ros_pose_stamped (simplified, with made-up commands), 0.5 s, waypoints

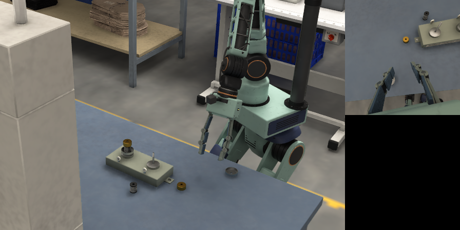R 395 216 79, 40 19 -90, 44 -90 1, 57. Base. Camera 1388 1325 1068, -52 -69 -50, -81 58 3
pose: {position: {x: 0.3953, y: 0.2163, z: 0.0785}, orientation: {x: -0.949, y: -0.222, z: -0.220, w: 0.046}}
gripper: {position: 0.0569}
base: {forward: 0.0000, left: 0.0000, turn_left: 0.000}

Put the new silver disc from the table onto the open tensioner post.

pose: {position: {x: 0.3466, y: 0.2656, z: 0.0543}, orientation: {x: -0.937, y: -0.269, z: -0.212, w: 0.062}}
base: {forward: -0.0001, left: 0.0000, turn_left: 0.000}
